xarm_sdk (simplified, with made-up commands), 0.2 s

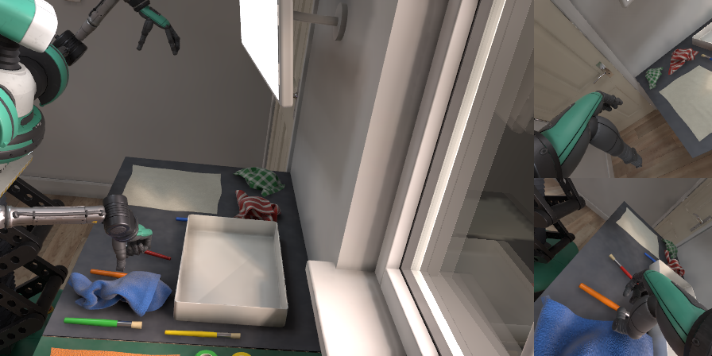R 434 -306 49, 2 -1 -100, 11 99 -1, 11, tips 17 27 105, 18 64 107, 6 43 73, -10 40 65, -21 39 59. L 392 433 380, 0 0 -100, -100 0 0, 96, tips 15 12 123, 21 -106 124, 4 -106 125, -13 -107 122, -28 -104 102. Base. Camera 620 -1323 808, 10 89 -44, 99 -5 13
right.set_servo_cartesian([434.1, -305.7, 48.9, -179.6, 1.3, 173.4])
right.set_gripper_position(100)
right.move_thumb(17.2, 27.4, 105.2)
right.move_index(17.9, 64.2, 106.6)
right.move_middle(6.2, 43.0, 73.2)
right.move_ring(-9.8, 40.1, 64.9)
right.move_little(-21.0, 38.8, 58.9)
left.set_servo_cartesian([392.3, 432.9, 380.2, 180.0, -0.1, -90.0])
left.set_gripper_position(850)
left.move_thumb(15.1, 12.0, 123.1)
left.move_index(21.1, -105.7, 124.2)
left.move_middle(4.0, -106.2, 125.3)
left.move_ring(-12.6, -106.9, 121.5)
left.move_little(-28.2, -104.4, 102.2)
base.move(0.0, 0.0, 0.0)

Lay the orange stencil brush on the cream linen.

right.set_servo_cartesian([432.1, -304.0, 42.3, -179.6, 1.3, 173.5])
right.set_gripper_position(123)
right.move_thumb(17.0, 26.2, 106.0)
right.move_index(17.2, 66.6, 107.4)
right.move_middle(6.2, 43.2, 74.1)
right.move_ring(-9.9, 40.2, 65.8)
right.move_little(-20.6, 38.9, 59.7)
base.move(0.0, 0.1, 0.0)
